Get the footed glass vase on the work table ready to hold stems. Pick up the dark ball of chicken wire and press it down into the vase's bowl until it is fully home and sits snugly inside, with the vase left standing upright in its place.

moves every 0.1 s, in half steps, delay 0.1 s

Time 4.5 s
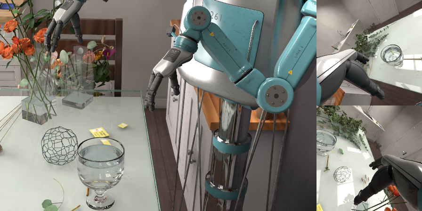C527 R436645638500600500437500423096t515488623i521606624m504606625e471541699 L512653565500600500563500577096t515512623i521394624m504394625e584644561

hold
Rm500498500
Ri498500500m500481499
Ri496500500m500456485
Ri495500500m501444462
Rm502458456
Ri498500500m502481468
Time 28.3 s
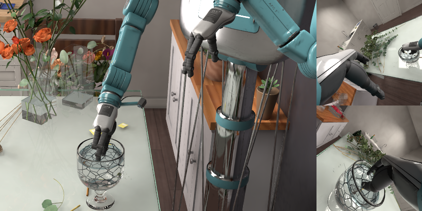C527 R472693556488595473481471406015t515526624i515569626m506543572e493616652 L533620548500600500563500577096t515512623i521394624m504394625e606614550

R500504500t500499500i500500499m500500501
R500508500t500496500i500502500m500500502
R499510502t500494500i500504500
R499514502
R499518502t500495500m500501503
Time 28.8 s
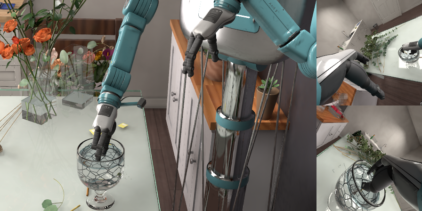C527 R472693556488595472481470406019t516523624i515572625m506543572e493616651 L533620548500600500563500577096t515512623i521394624m504394625e606614550

R501520503t499495500
R501522504
R498500499500500500500t498496500m499501505
hold
Rt497496500m499501505
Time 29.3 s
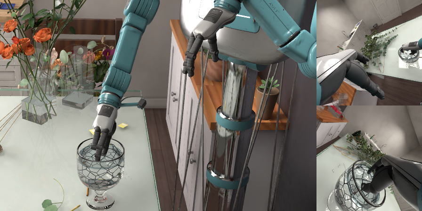C527 R472693556488595472481470407023t516520624i515573625m506543573e493616651 L533620548500600500563500577096t515512623i521394624m504394625e606614550

Rm500501505
hold
Rt498499500
R498502499
R498496499
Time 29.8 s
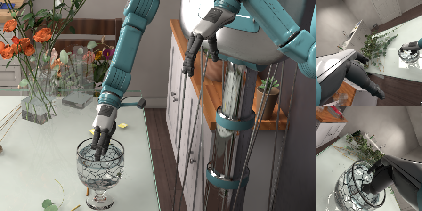C527 R472693556488595472481470407024t516519624i515573625m506543574e493616651 L533620548500600500563500577096t515512623i521394624m504394625e606614550

R499492497504500499500m500502504
R499490497513500498500t498500500
R499490497520498498500t498500500
R500494500522498499500m500500499
R499496502517500499500t499501500m500500498
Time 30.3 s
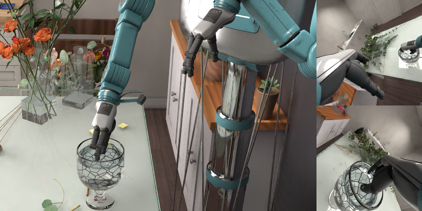C527 R472692556489598481481479404025t514519624i515573625m506545578e490614651 L533620548500600500563500577096t515512623i521394624m504394625e606614550

R499496502509500499500
Rm500499498
hold
hold
R501498498504500495500t500495500i500505500
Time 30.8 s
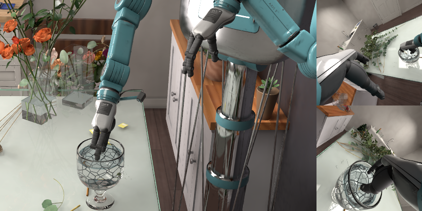C527 R472691556489599487481485403024t514520624i515573625m506544575e487613649 L533620548500600500563500577096t515512623i521394624m504394625e606614550

R500496500508500490500t500489500i500509500
R500496500508500488500t501488500
R500496500508502488500t501494500i500505500
R499496502508502488500t501497500
R501496504508500488500t500499500
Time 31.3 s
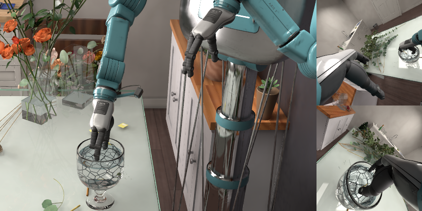C527 R472690556498600493479493403038t515509624i515582625m506544575e483610647 L533620548500600500563500577096t515512623i521394624m504394625e606614550

R501496503508500488500t500501500
R501494503508500488500
R500488500
R498482499503500497500t500501500
R497476501
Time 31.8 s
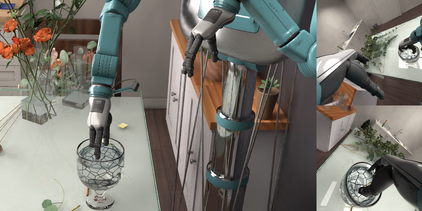C527 R472688557506600499478500402038t515510624i515582625m506544575e479606645 L533620548500600500563500577096t515512623i521394624m504394625e606614550

R498470499
R498458499
R496446501
R489434502e467476523
R482426504e463470521
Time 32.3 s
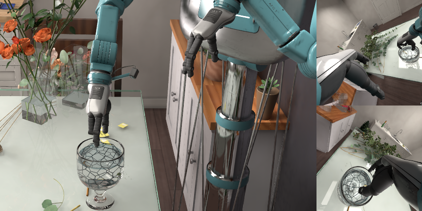C527 R471677557506600500478501402038t515510624i515582625m506544575e475604648 L533620548500600500563500577096t515512623i521394624m504394625e606614550

R463424511e461464523
R446432516e463462523
R439450517e468464521
R444468517e474472514
R456482512e482480509
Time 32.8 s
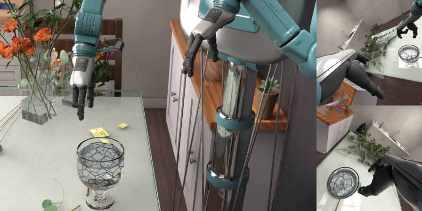C527 R460660561506600500478501402038t515510624i515582625m506544575e465595654 L533620548500600500563500577096t515512623i521394624m504394625e606613550

R468488508
R484494503
hold
R500500500
hold
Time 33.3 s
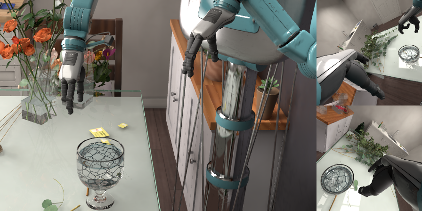C527 R454658562507600500478501402038t515510624i515582625m506544575e462592656 L533620548500600500563500577096t515512623i521394624m504394625e606614550

hold
hold
hold
hold
hold
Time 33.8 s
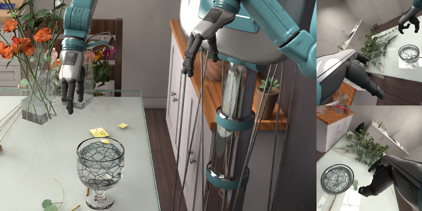C527 R454658562507600500478501402038t515510624i515582625m506544575e462592656 L533620548500600500563500577096t515512623i521394624m504394625e606614550

hold
hold
hold
hold
hold
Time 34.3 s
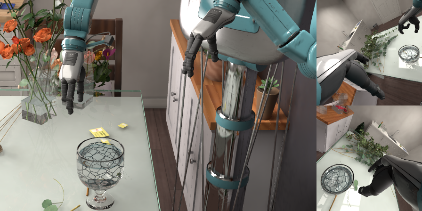C527 R454658562507600500478501402038t515510624i515582625m506544575e462592656 L533620548500600500563500577096t515512623i521394624m504394625e606614550

hold
hold
hold
hold
hold
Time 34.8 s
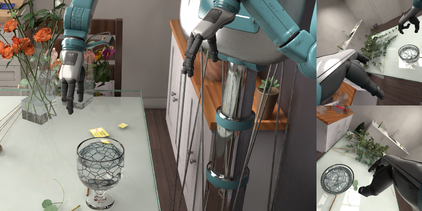C527 R454658562507600500478501402038t515510624i515582625m506544575e462592656 L533620548500600500563500577096t515512623i521394624m504394625e606614550

done
